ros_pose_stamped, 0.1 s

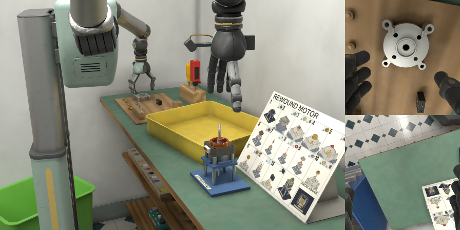R 362 -558 1229, 0 0 -100, 0 100 0, 126, tips 0 -75 145, 23 74 147, 0 74 147, -23 74 147. L 268 806 876, 1 -1 -100, 96 28 1, 86, tips 0 53 145, 23 -50 147, 0 -50 146, -23 -51 147. Base. Camera 104 -1530 1528, 13 94 -32, 99 -14 -3
right_pose: {position: {x: 0.3621, y: -0.5577, z: 1.2292}, orientation: {x: 0.000, y: -1.000, z: 0.000, w: 0.001}}
right_gripper: {position: 0.1261}
right_thumb: {thumb_x: 0.0000, thumb_y: -0.0753, thumb_z: 0.1451}
right_index: {index_x: 0.0230, index_y: 0.0736, index_z: 0.1467}
right_middle: {middle_x: 0.0000, middle_y: 0.0736, middle_z: 0.1467}
right_ring: {ring_x: -0.0230, ring_y: 0.0736, ring_z: 0.1467}
left_pose: {position: {x: 0.2678, y: 0.8060, z: 0.8759}, orientation: {x: 0.598, y: 0.801, z: -0.001, w: 0.007}}
left_gripper: {position: 0.0855}
left_thumb: {thumb_x: 0.0000, thumb_y: 0.0528, thumb_z: 0.1453}
left_index: {index_x: 0.0230, index_y: -0.0505, index_z: 0.1469}
left_middle: {middle_x: 0.0000, middle_y: -0.0504, middle_z: 0.1465}
left_ring: {ring_x: -0.0230, ring_y: -0.0506, ring_z: 0.1466}
base: {forward: 0.0000, left: 0.0000, turn_left: 0.000}

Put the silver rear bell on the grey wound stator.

right_pose: {position: {x: 0.3621, y: -0.5577, z: 1.2291}, orientation: {x: 0.000, y: -1.000, z: -0.001, w: 0.001}}
left_pose: {position: {x: 0.2618, y: 0.8344, z: 0.8705}, orientation: {x: 0.602, y: 0.799, z: 0.000, w: 0.003}}
left_gripper: {position: 0.0860}
left_thumb: {thumb_x: 0.0000, thumb_y: 0.0532, thumb_z: 0.1453}
left_middle: {middle_x: 0.0000, middle_y: -0.0502, middle_z: 0.1468}
left_ring: {ring_x: -0.0230, ring_y: -0.0509, ring_z: 0.1466}
